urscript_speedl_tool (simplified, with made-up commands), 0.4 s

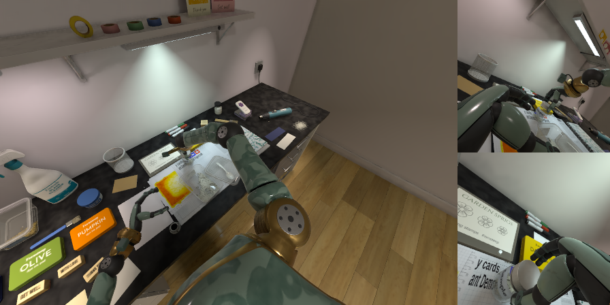R -202 557 470, -1 100 2, -31 -2 95, 56, tips 13 4 104, 17 73 105, 3 73 105. L -239 515 220, 76 13 64, 64 5 -77, 72, tips 13 3 104, 18 -82 105, 3 -82 105. Camera 1387, 0 76 64, 100 0 0

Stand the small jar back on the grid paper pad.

right: speedl(in_tool([-0.001, -0.003, -0.051, 0.00, 0.02, 0.00]), a=5)
right: rq_move(76)
right: set_thumb([0.000, 0.000, 0.000])
right: set_index([0.000, 0.000, 0.000])
right: set_middle([0.000, 0.000, 0.000])
left: speedl(in_tool([0.000, 0.000, 0.000, 0.00, 0.00, 0.00]), a=5)
left: rq_move(24)
left: set_thumb([0.000, 0.000, 0.000])
left: set_index([0.000, 0.000, 0.000])
left: set_middle([0.000, 0.000, 0.000])
